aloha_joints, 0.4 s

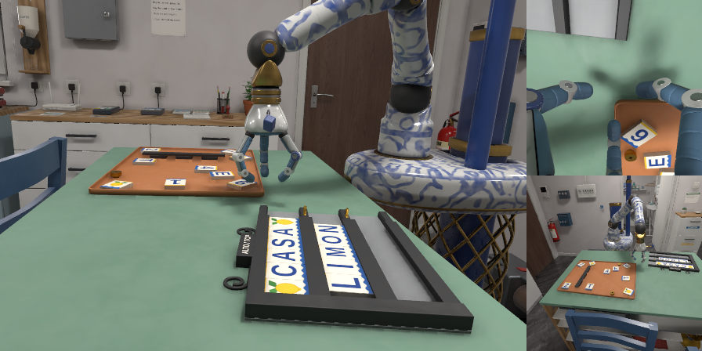R joints -61 44 -44 92 39 60 36, 485 274 53, -3 7 -100, 84 -54 -7, 57, tips 0 -36 138, 32 18 139, -32 18 138. Torso joints 544. Base. Camera 593 1081 259, -12 -96 -24, -99 12 4
[-1.056, 0.766, -0.768, 1.610, 0.685, 1.045, 0.635, 0.40, 0.000, -0.036, 0.138, 0.032, 0.018, 0.139, -0.032, 0.018, 0.138, 0.544, 0.000, 0.000, 0.000]

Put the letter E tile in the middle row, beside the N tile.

[-0.903, 0.901, -0.907, 1.478, 0.736, 1.299, 1.107, 0.41, 0.000, -0.036, 0.138, 0.032, 0.018, 0.138, -0.032, 0.018, 0.138, 0.546, 0.000, 0.000, 0.000]
